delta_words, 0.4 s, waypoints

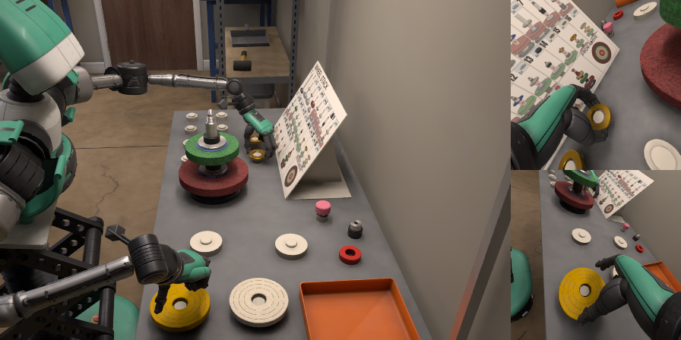R -152 716 683, -14 98 11, 58 0 82, 96, tips 15 -12 123, 23 105 125, 6 106 125, -10 40 66, -21 39 60. L 10 766 1321, -6 99 -9, -85 0 52, 51, tips 15 -14 124, 23 -80 125, 5 -80 125, -9 -41 58, -21 -41 52. Base. Camera 1574, 0 53 85, 100 0 0

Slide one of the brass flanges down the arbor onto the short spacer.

R right 0t501500500i500501500m500500500r500500500l500500500 L up 52 ccw 1 close 14t502471493i499516497m500515496r499499499l500500500 B500500500
